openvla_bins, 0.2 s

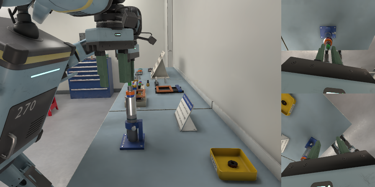R -65 -34 509, 4 97 23, -65 21 -73, 52. L -39 -55 750, 3 97 24, -28 24 -93, 22. Base. Camera 386, -4 -97 -25

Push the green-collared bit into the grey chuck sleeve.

128 128 128 128 128 128 121 127 113 124 128 128 128 68 128 128 128
